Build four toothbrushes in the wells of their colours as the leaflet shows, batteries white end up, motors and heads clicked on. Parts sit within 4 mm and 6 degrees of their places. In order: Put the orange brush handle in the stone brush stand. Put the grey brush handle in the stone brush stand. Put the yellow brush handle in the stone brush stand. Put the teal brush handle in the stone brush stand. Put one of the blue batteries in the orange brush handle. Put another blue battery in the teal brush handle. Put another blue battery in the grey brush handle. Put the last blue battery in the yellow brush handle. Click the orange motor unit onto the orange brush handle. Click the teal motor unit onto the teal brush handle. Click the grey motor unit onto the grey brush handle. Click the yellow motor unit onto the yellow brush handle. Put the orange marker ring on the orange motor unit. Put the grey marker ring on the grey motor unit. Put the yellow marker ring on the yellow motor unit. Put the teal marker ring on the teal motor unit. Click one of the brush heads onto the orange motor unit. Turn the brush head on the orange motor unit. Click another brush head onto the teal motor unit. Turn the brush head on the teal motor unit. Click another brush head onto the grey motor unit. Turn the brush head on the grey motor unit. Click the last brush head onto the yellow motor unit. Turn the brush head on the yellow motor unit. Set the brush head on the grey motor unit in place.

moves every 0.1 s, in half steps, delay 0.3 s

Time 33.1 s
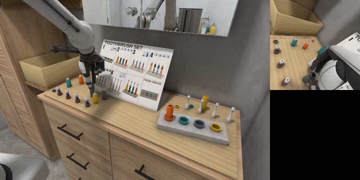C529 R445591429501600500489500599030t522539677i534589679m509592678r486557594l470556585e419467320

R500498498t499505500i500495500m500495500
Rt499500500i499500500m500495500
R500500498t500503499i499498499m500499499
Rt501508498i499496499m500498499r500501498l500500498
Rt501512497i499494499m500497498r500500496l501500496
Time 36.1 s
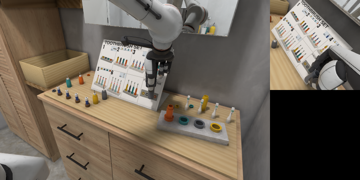C529 R522575396499600500511500599016t521546676i534581678m508586678r485561579l469559572e440471315

R594506446499508496500
R585504437501506498500
R580504433501506498500
R574508432500506498500
R563512439500506498500
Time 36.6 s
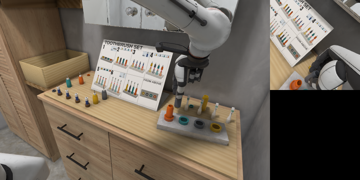C529 R549576383500600500519500598016t521546676i534581678m508586678r485561579l469559572e455479315

R545518456500504498500
R525520475
R506514492
R500504498
hold
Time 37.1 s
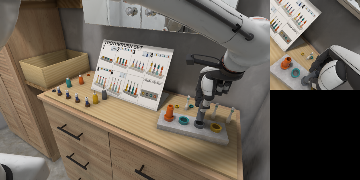C529 R566580368500600500523500597016t521545676i534581678m508586678r485561579l469559572e467486311

hold
hold
hold
R496498501
hold
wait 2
